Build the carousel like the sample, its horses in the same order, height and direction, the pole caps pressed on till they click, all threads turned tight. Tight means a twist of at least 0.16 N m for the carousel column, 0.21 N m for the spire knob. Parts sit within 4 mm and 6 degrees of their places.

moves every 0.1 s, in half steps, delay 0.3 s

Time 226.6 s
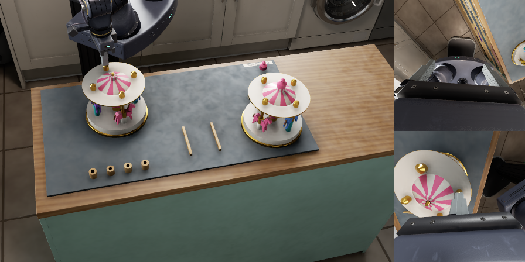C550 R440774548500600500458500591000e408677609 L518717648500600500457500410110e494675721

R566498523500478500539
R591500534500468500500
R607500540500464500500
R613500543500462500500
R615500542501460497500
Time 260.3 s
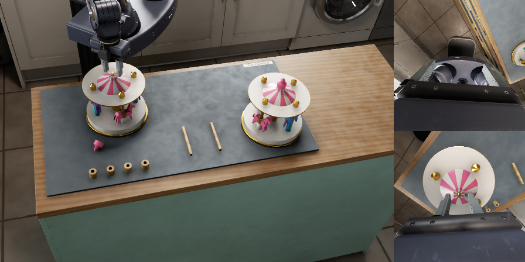C550 R448769532500600500596500471039e423675598 L518717648500600500457500410110e494674721

hold
hold
hold
hold
R498498501500504500500
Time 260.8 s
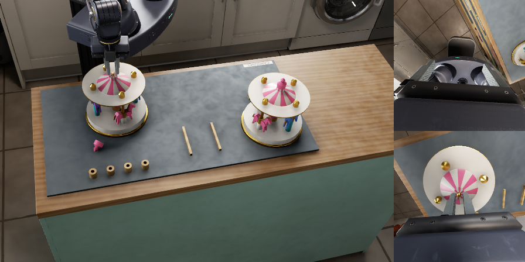C550 R449769532500600500599500510009e422675597 L518717648500600500457500410110e494674721

R498498501498524501500
R499498503498548501500
R499498503499574498500
R498500501499598498500
R498500501500608500500
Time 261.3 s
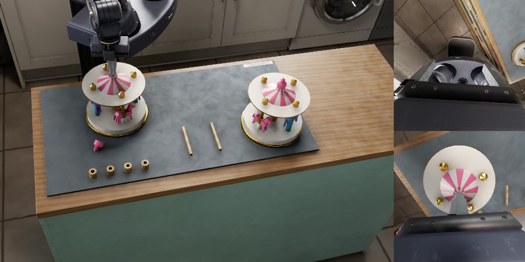C550 R448769532499600500600501497000e422675597 L518717648500600500457500410110e494674721

R499498503500608500500
R499498503500612500500e508498502
R499500503500612500500
R498500501500608500500
R501500502500608500500
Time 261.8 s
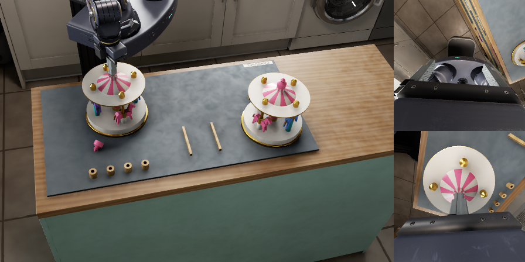C550 R448769532500600500557500418000e422675598 L518717648500600500457500410110e494674721

R499500503500610500500
R499500503500610500500
R498500501500610500500
R498500501500608500500
R498500501500610500500
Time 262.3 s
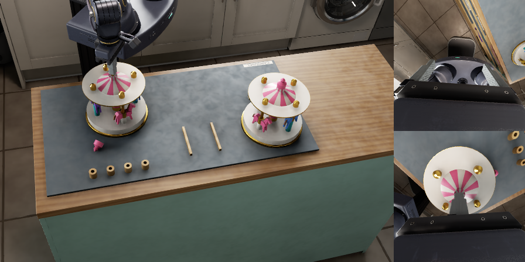C550 R448769533500600500458500409000e423675598 L518717648500600500457500410110e494674721

R499500503500610500500
R499500503500612500500
R499500503500610500500
R499500503500610500500
R498500501500610500500
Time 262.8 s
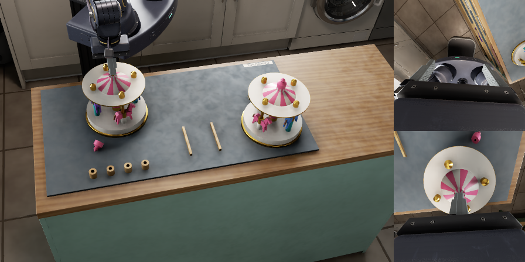C550 R448769532500600500400500490000e424675598 L518717648500600500457500410110e494674721

R498500501500610500500e509498504
R498500501500610500500
R499500503500610500500
R499500503498608501500
R499500503498610501500
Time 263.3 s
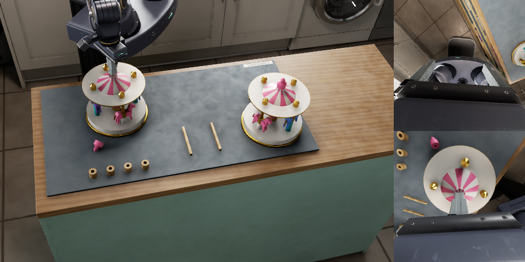C550 R448769532500600501441500581000e425675598 L518717648500600500457500410110e494674721

R498500501500608500500
R498500501499610498500
R498500501500606500500
R499500503500588500500
R501500502500562500539
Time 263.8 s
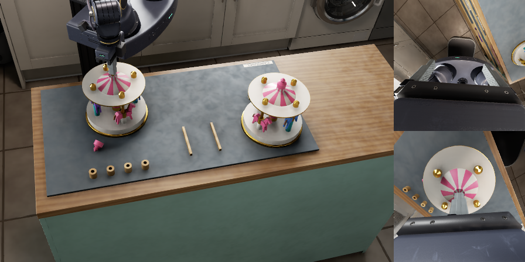C550 R448769532500600500539500592000e425675598 L518717648500600500457500410110e494674721

R499500503500532500500
R498500501500512500500
hold
hold
R499500503
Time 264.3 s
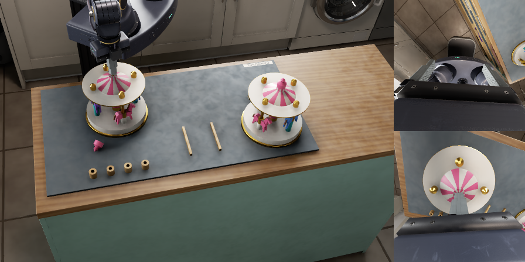C550 R449769532500600500584500554003e426674598 L518717648500600500457500410110e494674721

hold
hold
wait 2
R498498501500478500500
R498498501500452500500
R499498503500426500500
